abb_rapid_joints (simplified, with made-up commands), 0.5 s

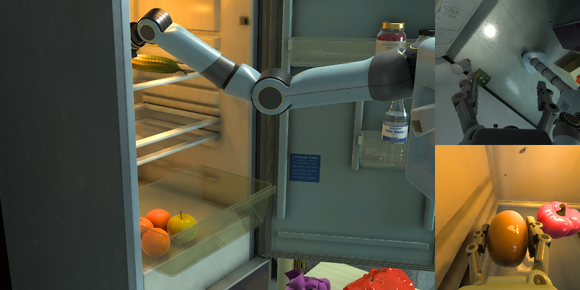R joints 72 21 50 -15 -59 -159, 773 -579 497, 74 -56 -37, -61 -79 0, 70. L joints -4 137 66 135 -103 -17, 355 585 619, 0 0 -100, 0 -100 0, 104. Torso joints 706. Camera 595 880 700, -10 -95 -30, -99 10 0
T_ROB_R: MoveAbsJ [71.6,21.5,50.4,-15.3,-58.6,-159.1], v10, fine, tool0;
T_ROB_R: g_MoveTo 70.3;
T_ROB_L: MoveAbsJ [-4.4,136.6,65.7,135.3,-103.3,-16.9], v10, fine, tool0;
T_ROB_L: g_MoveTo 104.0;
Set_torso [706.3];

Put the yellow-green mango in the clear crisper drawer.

T_ROB_R: MoveAbsJ [66.8,21.5,61.7,-16.3,-66.2,-157.2], v100, fine, tool0;
T_ROB_R: g_MoveTo 64.3;
T_ROB_L: MoveAbsJ [-4.2,136.5,65.8,135.1,-103.3,-16.9], v10, fine, tool0;
